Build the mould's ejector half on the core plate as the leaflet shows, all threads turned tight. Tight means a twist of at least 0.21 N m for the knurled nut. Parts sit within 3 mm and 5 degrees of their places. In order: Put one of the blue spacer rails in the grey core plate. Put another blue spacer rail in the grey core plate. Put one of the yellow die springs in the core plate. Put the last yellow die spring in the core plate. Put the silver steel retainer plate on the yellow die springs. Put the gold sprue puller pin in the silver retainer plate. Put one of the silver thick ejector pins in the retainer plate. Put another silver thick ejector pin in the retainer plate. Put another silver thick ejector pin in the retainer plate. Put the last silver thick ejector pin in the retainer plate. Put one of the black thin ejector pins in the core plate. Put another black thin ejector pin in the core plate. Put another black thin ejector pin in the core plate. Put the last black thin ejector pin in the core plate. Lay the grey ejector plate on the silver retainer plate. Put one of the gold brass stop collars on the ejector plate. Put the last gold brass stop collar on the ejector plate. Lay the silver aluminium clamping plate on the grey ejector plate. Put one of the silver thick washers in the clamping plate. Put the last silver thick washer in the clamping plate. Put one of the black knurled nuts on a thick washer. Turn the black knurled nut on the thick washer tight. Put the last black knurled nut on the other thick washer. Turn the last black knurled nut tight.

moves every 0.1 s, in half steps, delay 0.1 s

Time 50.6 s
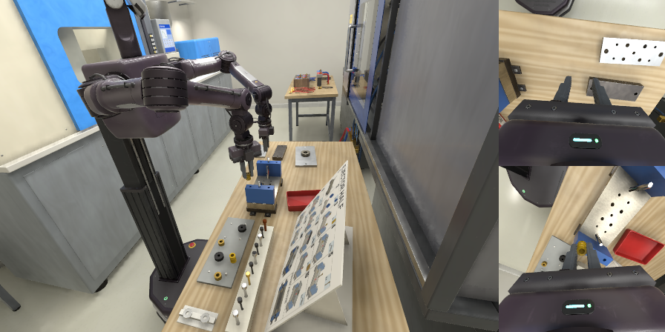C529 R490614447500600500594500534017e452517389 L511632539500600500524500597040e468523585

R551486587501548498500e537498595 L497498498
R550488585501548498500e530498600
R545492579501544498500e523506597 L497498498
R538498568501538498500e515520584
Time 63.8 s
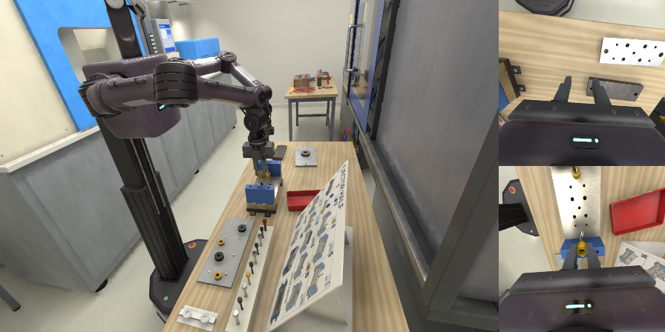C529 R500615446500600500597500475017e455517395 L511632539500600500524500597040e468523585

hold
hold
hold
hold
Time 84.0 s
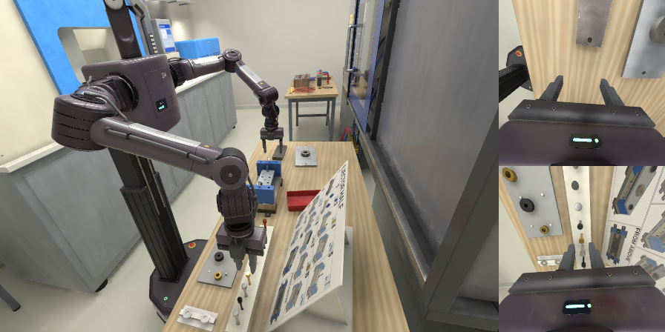C529 R486626352500600500596500473026e419523359 L519632527500600500597500475072e476521573

hold
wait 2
R498496503
R496496505
hold
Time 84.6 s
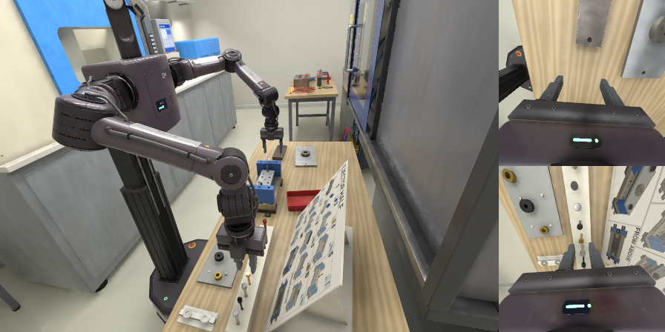C529 R486626352500600500596500472026e419523359 L519632527500600500597500475072e476521573

R498498503
hold
hold
R498506503
R498514503
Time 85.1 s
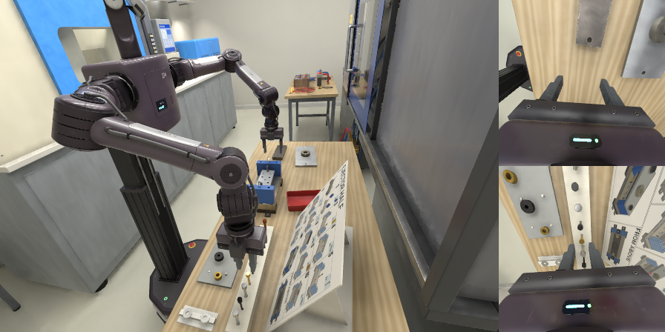C529 R486626352500600500596500472026e419523359 L519632527500600500597500475072e476521573

R499524504
R499530504
R499526504
R496518502
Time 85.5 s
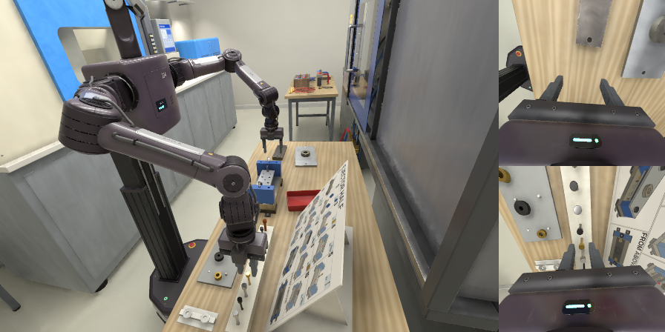C529 R486632353500600500596501472026e421526360 L519632527500600500597500475072e476521573

L497498500
R498500503
hold
hold
R499498502500500500474
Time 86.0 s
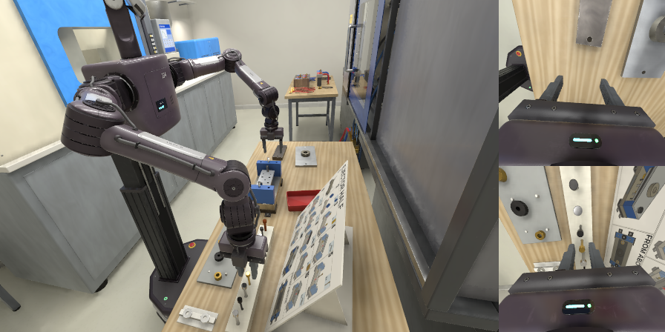C529 R486634353500600500596500472026e422527360 L519632527500600500597500475072e476521573

hold
hold
hold
hold
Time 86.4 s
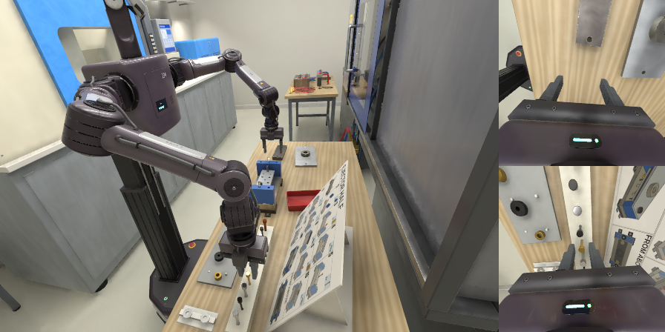C529 R486634353500600500596501472024e422527361 L519632527500600500597500475072e476521572

hold
hold
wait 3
R496482502
R496462502
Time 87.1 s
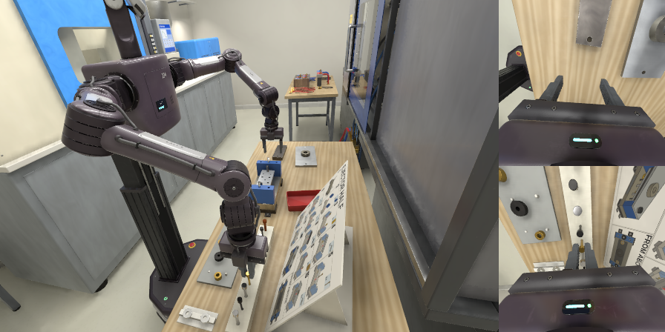C529 R486634353500600500596500472010e422527360 L519632527500600500597500475072e476521572

R498434503
R500416510e489464494
R503418528e497464500
R506432551
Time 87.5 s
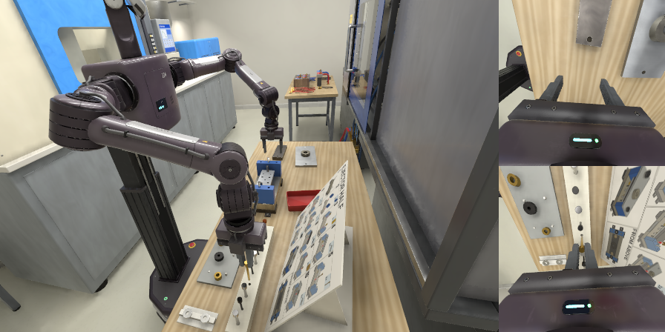C529 R486621353500600500596500472010e418521359 L519632527500600500597500475072e476521572

R509450576499498502500
R514466595
R516476605
R515478606e541486522
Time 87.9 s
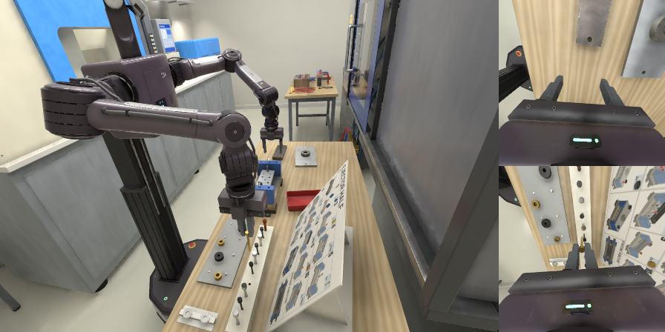C529 R489610369500600500596500473010e419517360 L519632527500600500597500475072e476521572

R513478605e548472530
R513476605e549472534
R513476605500498500500e553484537
R515478606e557474548
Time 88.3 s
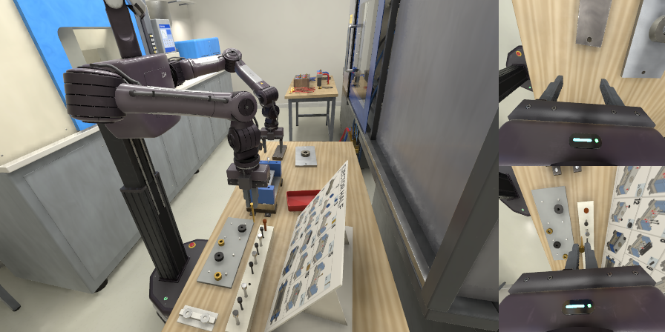C529 R493605392500600500596500473010e428512365 L519632527500600500597500475072e476521572

R515480604e556472552
R514478601e553484552
R515476604e554480561
R513480602502498501500e552476567
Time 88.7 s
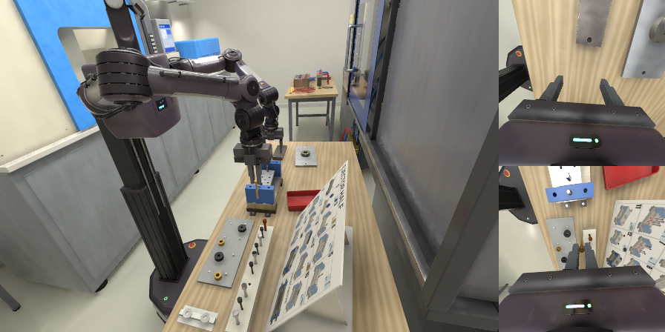C529 R497601415500600499596500474010e439507375 L519632527500600500597500475072e476521572

R513486602e549486570
R515494604e550500573
R514508601e549510577
R514522598
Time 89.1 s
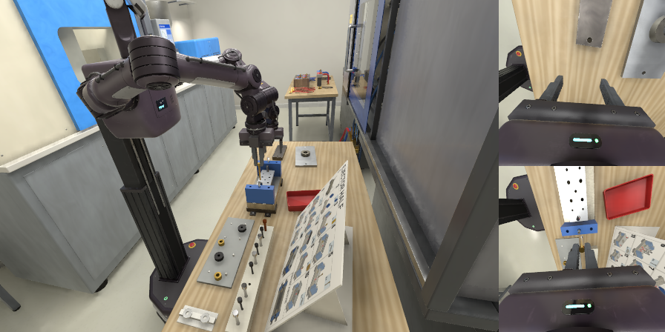C529 R500598439499600500597501474010e450504390 L519632527500600500597500475072e476521572

R512532588501498498500
R510536574 L498498499
R504538549
R500536526
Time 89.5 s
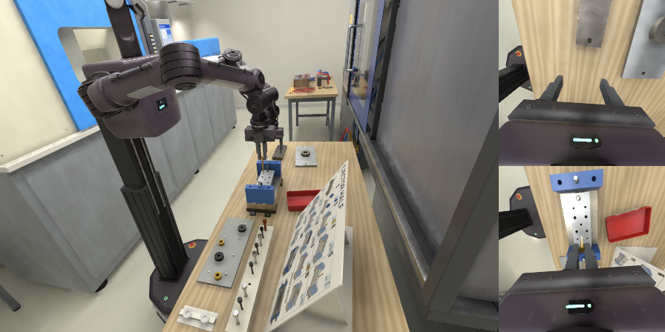C529 R504605459499600500597501475010e458509406 L519632527500600500597500475072e476521572

R499526507
R498516499
R497508498
hold
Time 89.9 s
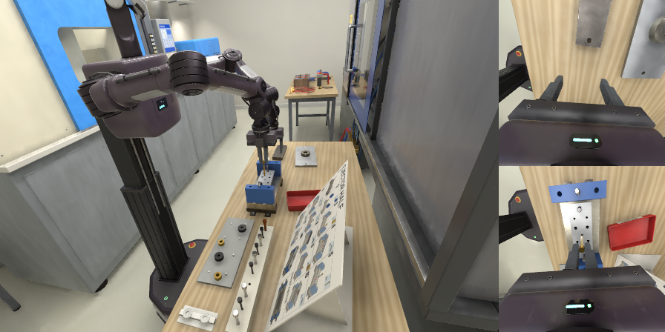C529 R504611462499600500597501475010e460513409 L519632527500600500597500475072e476521572

hold
hold
hold
R495498496
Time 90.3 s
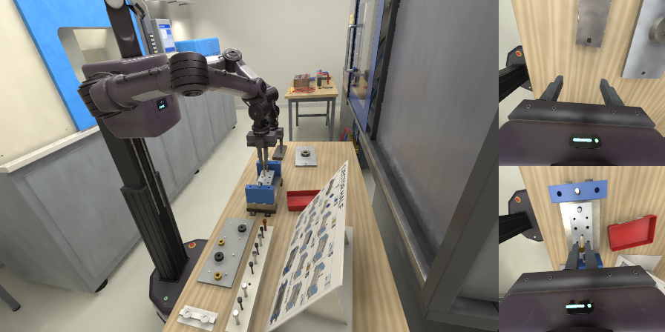C529 R504611462499600500597501475010e460513410 L519632527500600500597500475072e476521572

R497498495
hold
hold
hold
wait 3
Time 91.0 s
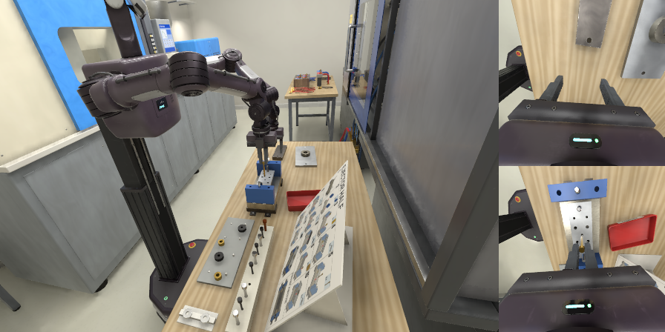C529 R504611462499600500597501475010e460513409 L519632527500600500597500475072e476521572

R495506496
R495514496498500499500
R497514498
R498508499
R497506498
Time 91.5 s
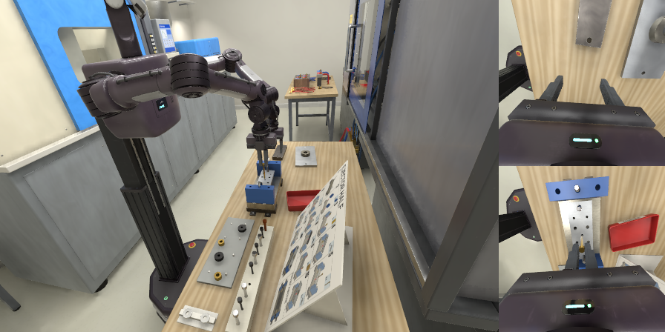C529 R504614462500600499597500475010e460515410 L519632527500600500597500475072e476521572

R495506496
R497506498
R497506498
hold
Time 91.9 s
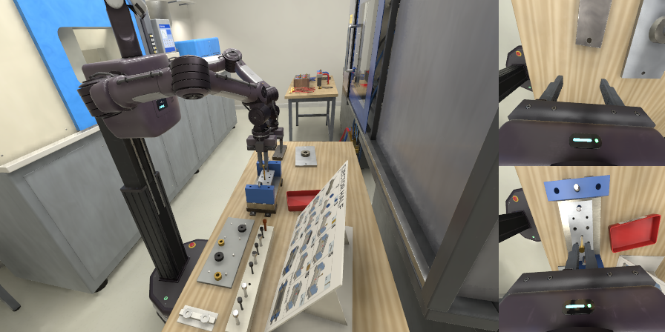C529 R504615462500600499597500475010e461516410 L519632527500600500597500475072e476521572

hold
hold
hold
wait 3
R497510495
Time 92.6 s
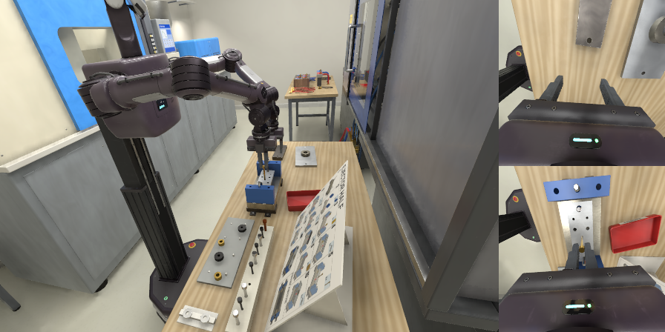C529 R504616462500600500597500475010e461516409 L519632527500600500597500475072e476521572

R495524496
R497538498
R497548498
R497548498e505526519
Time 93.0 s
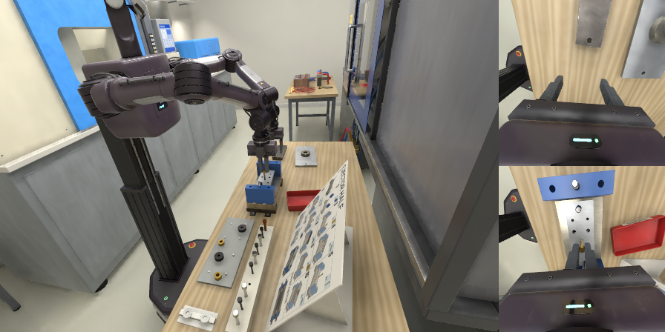C529 R504622462500600500597500475010e461519410 L519632527500600500597500475072e476521572

R497542498
R497526498
R497512498
R497504498
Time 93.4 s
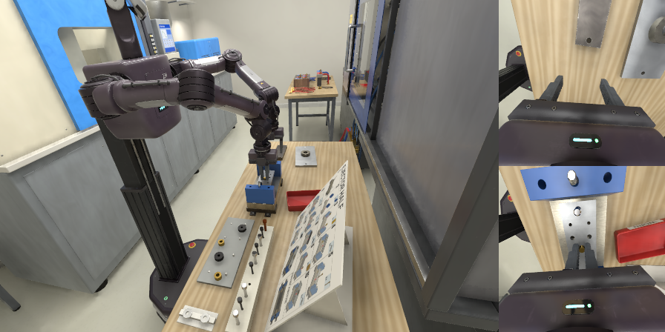C529 R504630462500600499597500475010e462524412 L519632527500600500597500475072e476521573

hold
hold
R497500498500500500516
hold
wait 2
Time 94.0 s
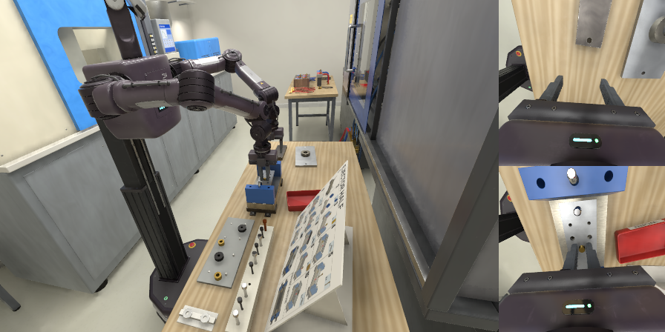C529 R504631462500600499597500475023e462524413 L519632527500600500597500475072e476521572

hold
hold
R497490498
R497476498
R497458490
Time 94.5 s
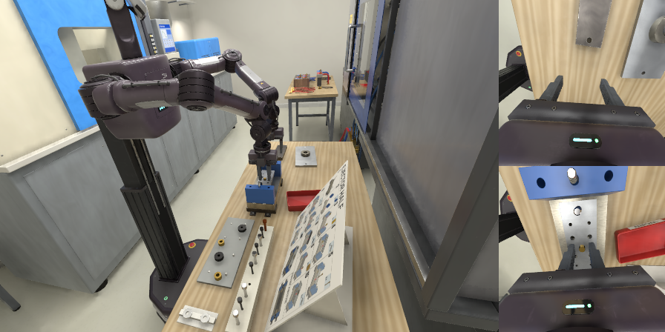C529 R504630461500600499597500475026e462524412 L519632527500600500597500475072e476521572

R494444475
R492442453
R488450429
R487462410e473468438
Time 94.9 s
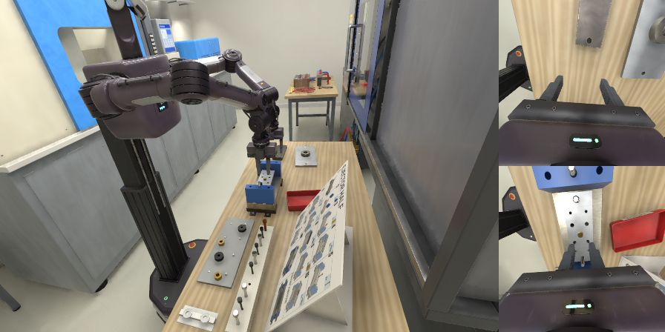C529 R504619456500600499597500475026e459517405 L519632527500600500597500475072e476521573

R487474400500502500500e469474437
R487488400e468486441
R486502399
R486512399
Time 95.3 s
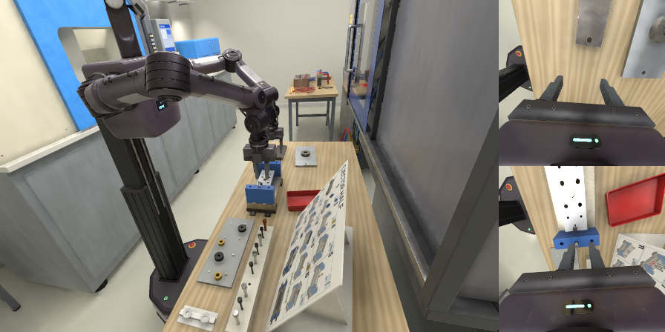C529 R501614435500600499597500474026e452511390 L519632527500600500597500475072e476521572

R486520399500502500500
R486524402
R486526399e472506468
R487526400500502500500e471518466
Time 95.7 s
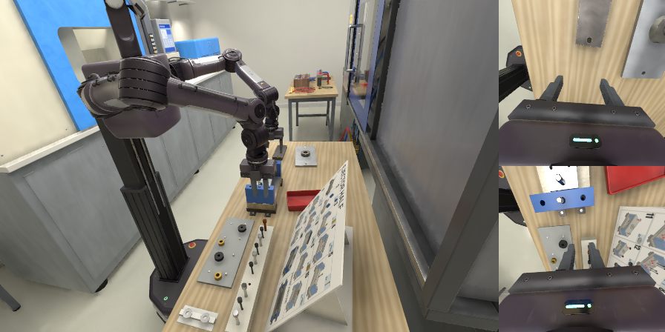C529 R499618413500600500596500474026e443513378 L519632527500600500597500475072e476521572

R487526403e467530464
R487532413
R490534429e482532481
R492536453e492536488
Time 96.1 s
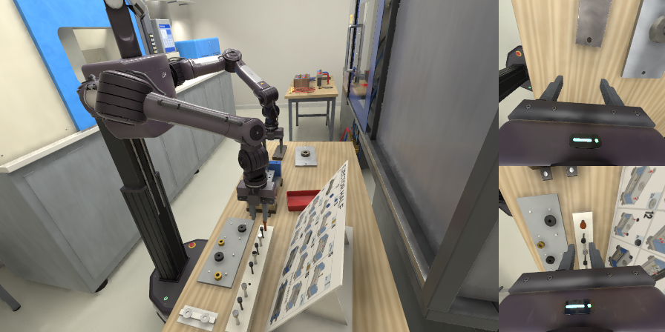C529 R496625392500600500596500473026e435517370 L519632527500600500597500475072e476521572

R493540477
R498534493
R499522502
R499510504
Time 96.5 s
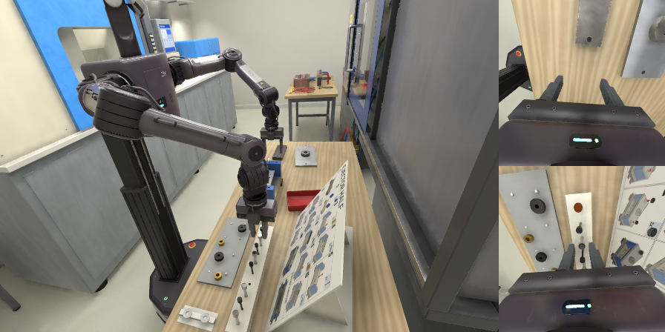C529 R495633384500600500596500473026e434523368 L519632527500600500597500475072e476520572

hold
hold
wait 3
R498498503
hold
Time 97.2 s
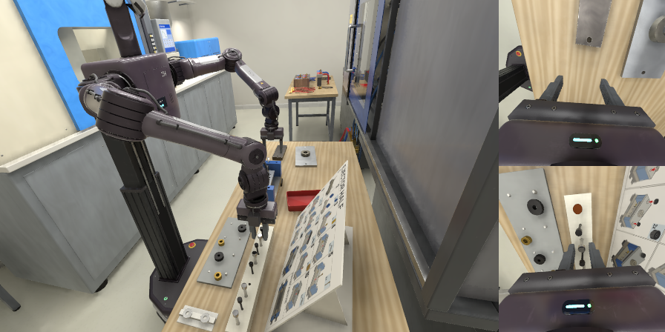C529 R495635385500600500596500473026e434524369 L519632527500600500597500475072e476520572

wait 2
R499498502500500500474
hold
R497498500
hold
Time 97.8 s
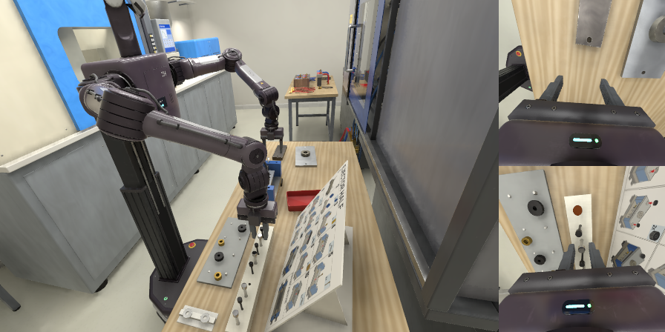C529 R496635385500600500596500473026e435524369 L519632527500600500597500475072e476520572

hold
hold
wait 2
R497482500
R499464502
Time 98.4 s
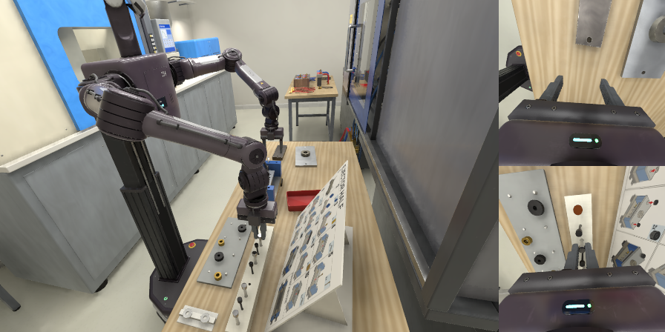C529 R495635385500600500596500473012e435524369 L519632527500600500597500475072e476520572

R498438503
R497418508
R500416523e499460504
R501424544
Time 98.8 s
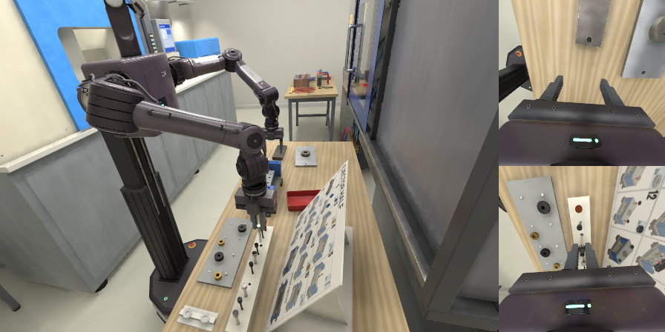C529 R496622386500600500596500473012e431519366 L519632527500600500597500475072e476520572

R501440570
R505456591
R505464596
R504464598
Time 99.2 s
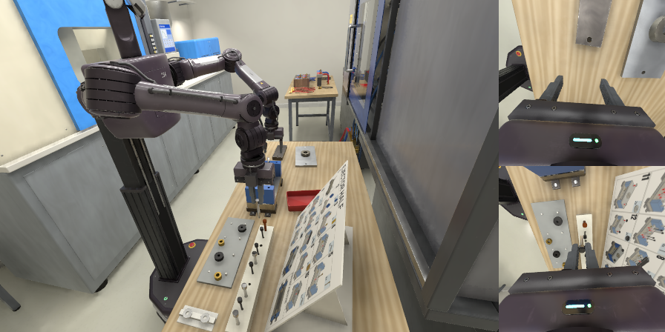C529 R497609400500600500596500473012e434513370 L519632527500600500597500476072e476521572

R506464599500498500500e544478548
R504466598e543466555
R504470601e542470559
R503478599e543484562
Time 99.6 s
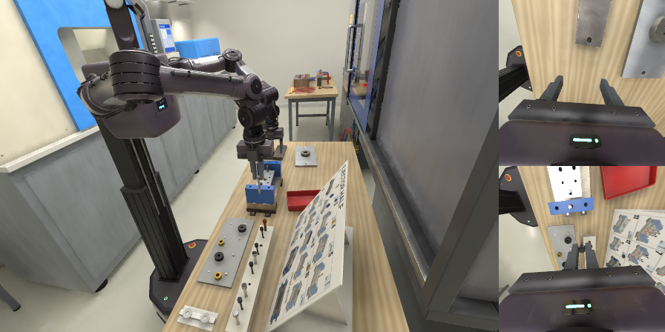C529 R498601422500600499596500474012e443507379 L519632527500600500597500475072e476521572

R506490599e543498562
R506504599503498500500e542496572
R504518601e541496581
R505524596e539510582
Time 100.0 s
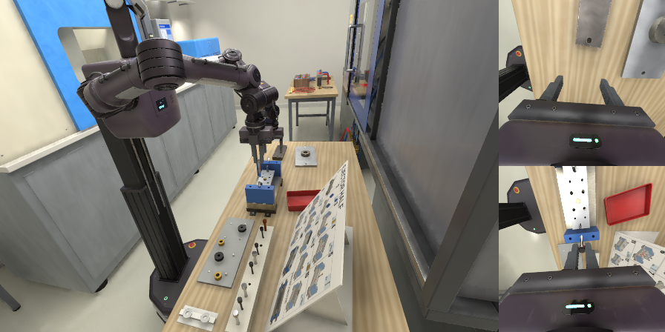C529 R500599444499600500597500474012e452505393 L519632527500600500597500475072e476521572

R503530587
R501532572
R500534548500498500500
R499532524
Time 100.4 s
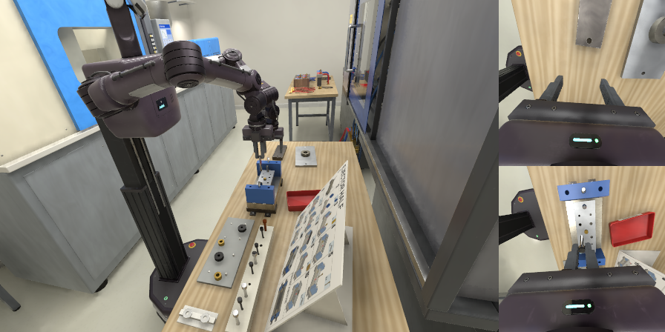C529 R501606464500600500597500475012e459508409 L519633527500600500597500475072e476521572

R499524507
R497516498
hold
R497500498
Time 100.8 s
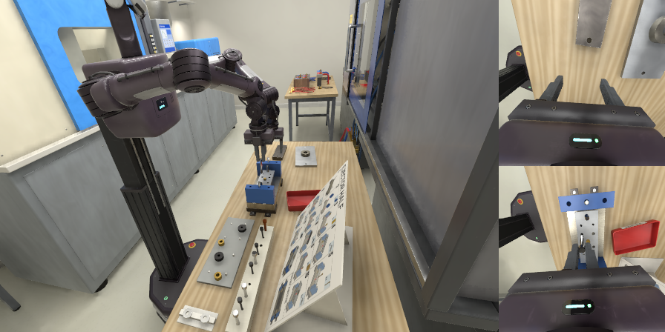C529 R502611468499600500597501475012e461512413 L519632527500600500597500475072e476521572

hold
hold
hold
hold
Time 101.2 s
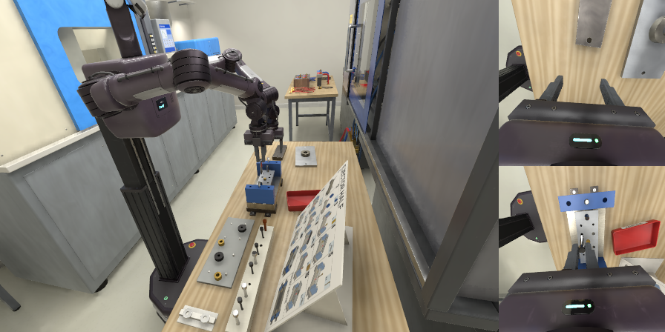C529 R502612468499600500597501475012e461512413 L519632527500600500597500475072e476521572

hold
hold
R495500496
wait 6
R497504498501500498500
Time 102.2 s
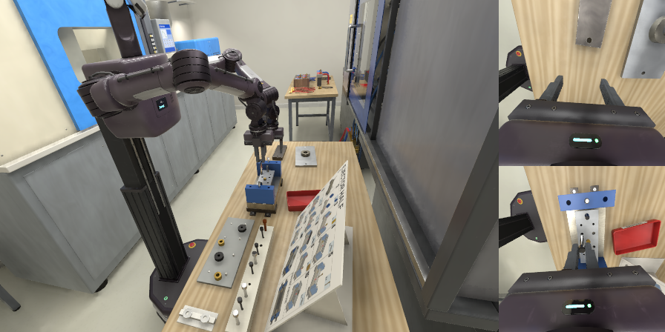C529 R502612467499600500597501475012e461512413 L519632527500600500597500475072e476521572

R497512498
R497512498
R498508499
R498506499
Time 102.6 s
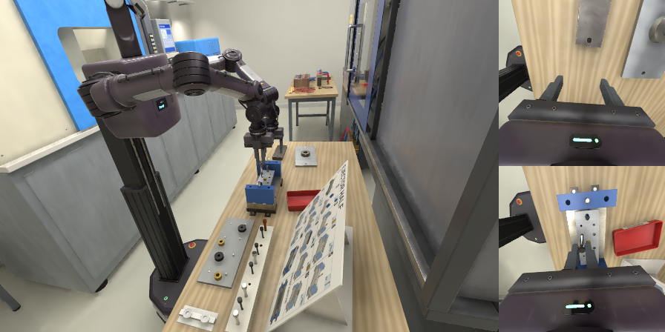C529 R502614467500600500597500475012e461514412 L519632527500600500597500475072e476521572

R496506499
R496506499
R497504498
R497502498
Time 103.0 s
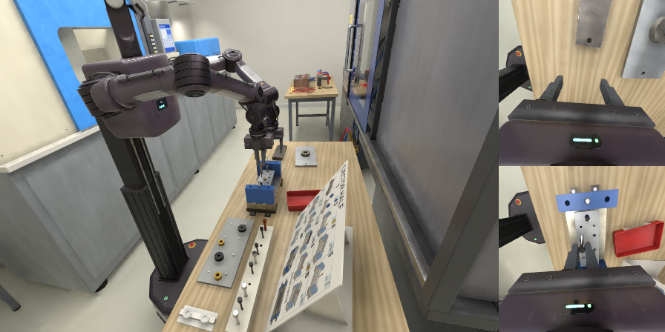C529 R502616467500600500597500475012e461515413 L519632527500600500597500475072e476521572

hold
hold
R497510498
R497522498
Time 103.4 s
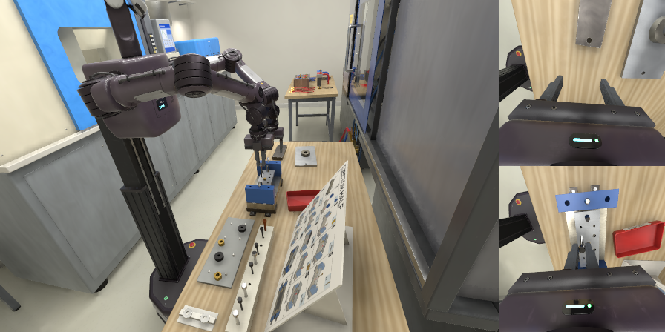C529 R502617467500600500597500475012e461515413 L519632527500600500597500475072e476521572

R497536498
R497546498
R497548498e505524519
R497542498e505524517
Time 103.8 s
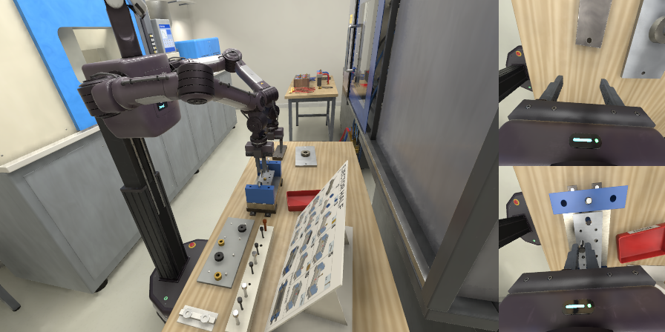C529 R502626468500600501597500475012e462520414 L519632527500600500597500475072e476521572

R497528498e504522511
R495514496e501512508
R497504498
hold
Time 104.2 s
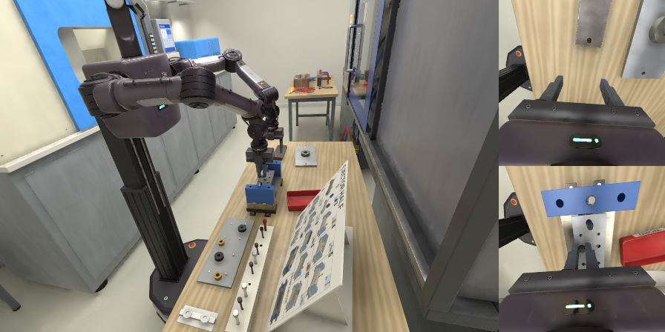C529 R502631468500600500597500475012e462523416 L519632527500600500597500475072e476521572

hold
hold
R497500498500500500514
hold
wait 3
